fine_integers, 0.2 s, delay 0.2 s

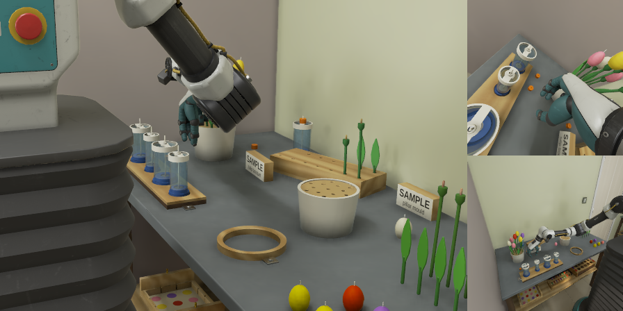R 484 -495 91, -1 0 -100, 100 -8 -1, 31, tips 15 24 125, 24 70 125, 6 70 125, -10 40 66, -21 40 60. Base. Camera -1003 97 523, 87 -41 -29, -43 -90 1
48366,-49458,9078,-22997,-21309,217,3073,1496,2403,12456,2379,6991,12541,633,6961,12512,-987,4027,6615,-2149,3957,5968,0,0,0

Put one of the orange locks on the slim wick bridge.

45364,-50954,8110,-19714,-24296,27,3049,1503,2408,12459,2374,6948,12465,631,6941,12438,-1053,4029,6586,-2123,3961,5974,6,-5,-2
